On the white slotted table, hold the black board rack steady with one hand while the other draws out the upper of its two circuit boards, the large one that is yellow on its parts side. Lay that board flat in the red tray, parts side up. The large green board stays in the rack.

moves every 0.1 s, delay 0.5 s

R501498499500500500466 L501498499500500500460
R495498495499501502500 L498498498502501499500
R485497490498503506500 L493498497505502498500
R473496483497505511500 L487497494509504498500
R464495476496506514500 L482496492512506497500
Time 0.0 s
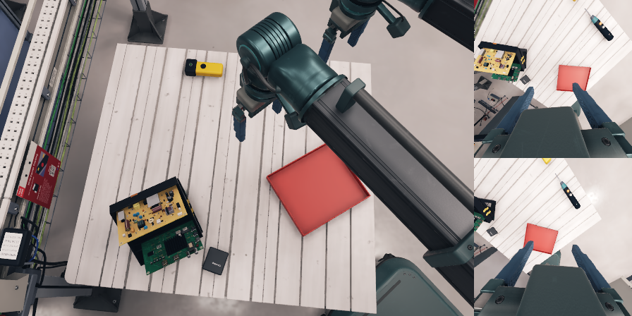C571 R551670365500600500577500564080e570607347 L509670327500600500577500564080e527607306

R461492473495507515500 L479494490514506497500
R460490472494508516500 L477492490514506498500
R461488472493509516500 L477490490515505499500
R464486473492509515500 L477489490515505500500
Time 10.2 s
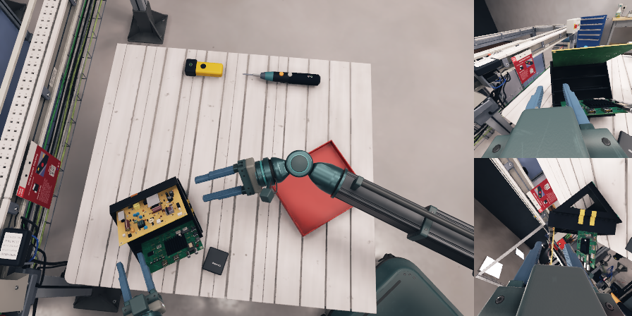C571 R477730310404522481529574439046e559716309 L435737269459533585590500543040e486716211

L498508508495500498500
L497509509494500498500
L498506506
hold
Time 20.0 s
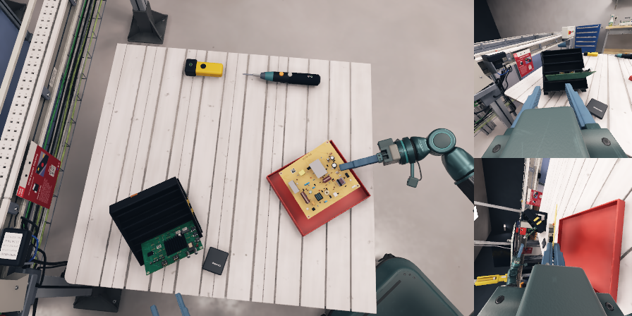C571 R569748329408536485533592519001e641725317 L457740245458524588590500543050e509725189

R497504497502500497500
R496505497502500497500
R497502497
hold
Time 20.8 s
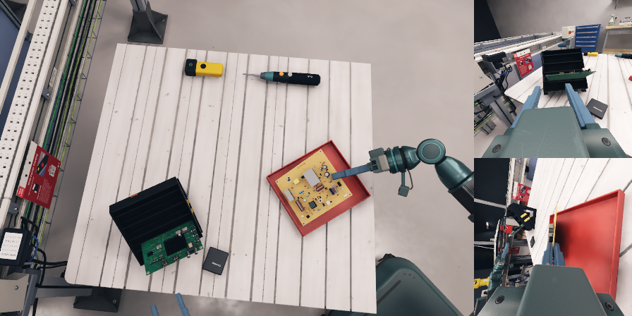C571 R566755324413548488544586526001e636725312 L457740245458524588590500543050e509725189

R501498499500500500540
R501498499500500500540
R501498500500500500540
R501498500500500500530
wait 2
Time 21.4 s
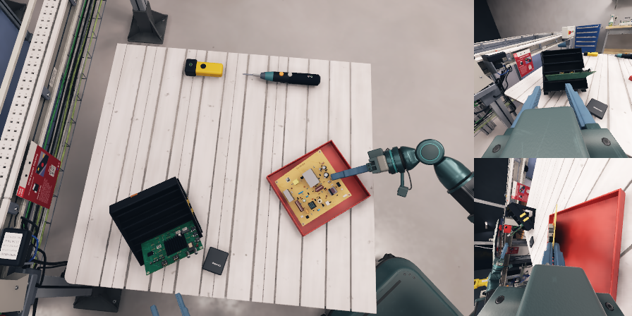C571 R565755324413548488544586526005e635725312 L457740245458524588590500543050e509725189

hold
hold
hold
hold
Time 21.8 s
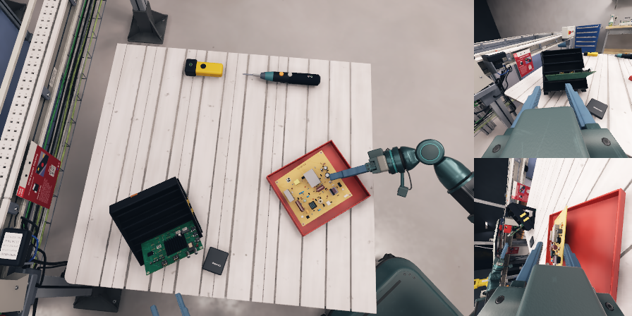C571 R565755324413548488544586526042e635725312 L457740245458524588590500543050e509725189

hold
R501501500501500499500
R502505500502500497500
R502509500503500494500
R502513500504500493500
R501514500505500492500
R501513500505500492500
R501509500503500494500
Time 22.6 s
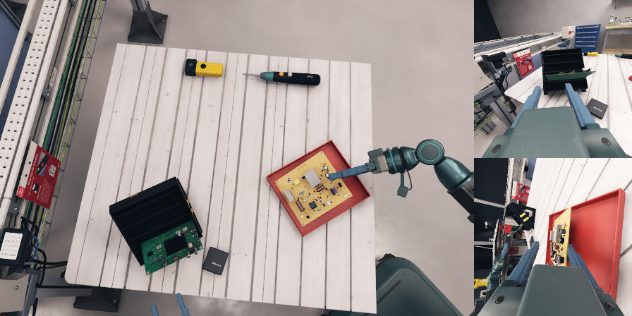C571 R566756324413549489545586526057e635725311 L457740245458524588590500543050e509725189

R502505500502500496500
R501504500502500497500
R502504500502500497500
R505504502502500497500
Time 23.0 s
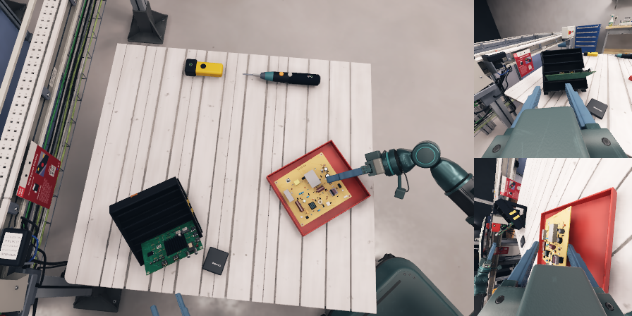C571 R566761324419557491553579530057e633725310 L457740245458524588590500543050e509725189

R509504504502500497500
R510502505
R510499505
R508494504498500502500
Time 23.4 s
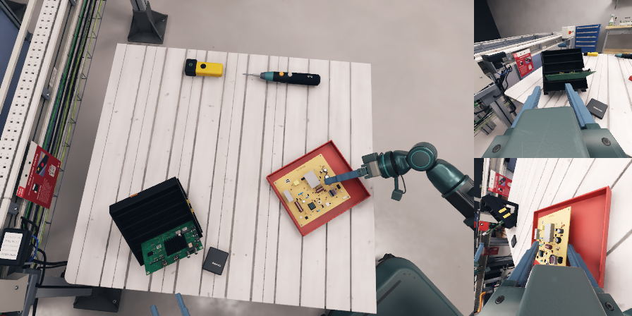C571 R566765325423563494558574534057e631725309 L457740245458524588590500543050e509725189

R507489504497500505500
R508483504495500509500
R511478505493500512500
R516473509492500514500
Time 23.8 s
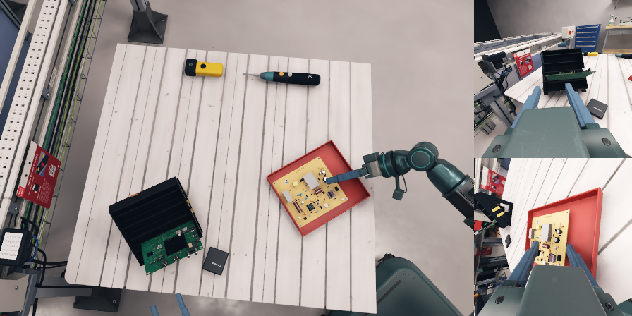C571 R569766326425566495561571535057e632725310 L457740245458524588590500543050e509725189

R521470512492500514500
R523473512493500513500
R521478511494500510500
R512487506497500506500
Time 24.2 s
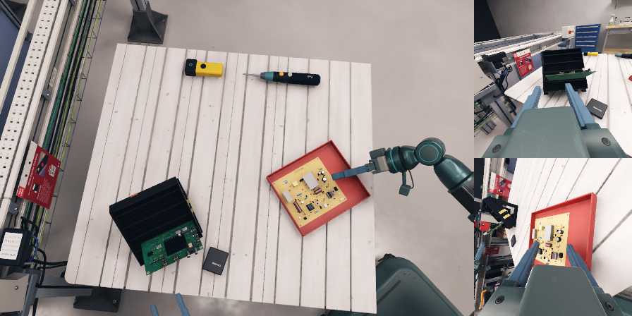C571 R572763328421561493556577532057e636725312 L457740245458524588590500543050e509725189

R504494502
hold
hold
hold
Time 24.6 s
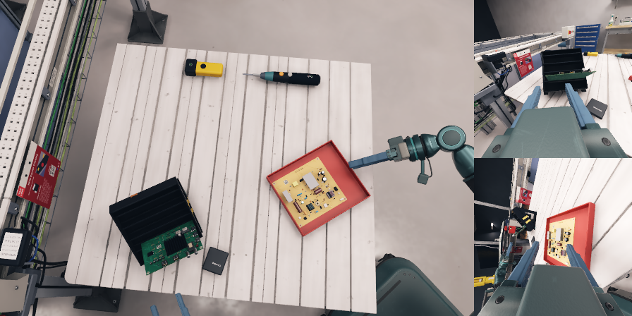C571 R580752333411543487540589522057e648725319 L457740245458524588590500543050e509725189

hold
hold
R500499500
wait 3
R501499499
hold
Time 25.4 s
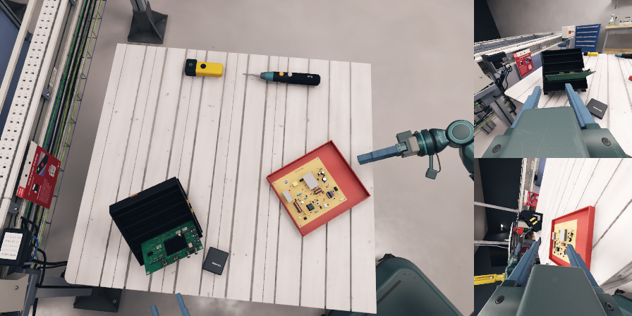C571 R583749334409538486535591520057e651725320 L457740245458524588590500543050e509725189

hold
hold
hold
hold
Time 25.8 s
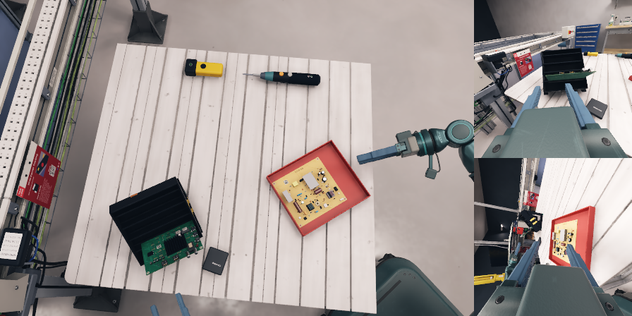C571 R583749334409538486535591520057e651725321 L457740245458524588590500543050e509725189

hold
hold
hold
hold
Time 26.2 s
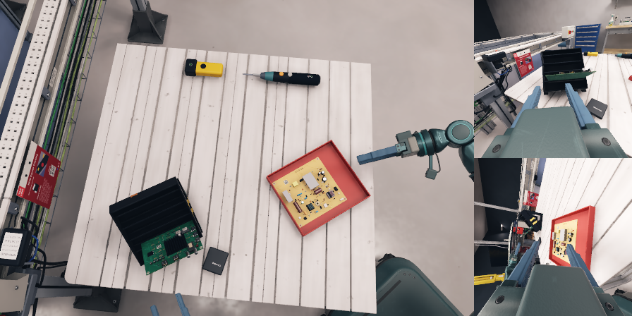C571 R583749334409538486535591520057e651725320 L457740245458524588590500543050e509725189

done
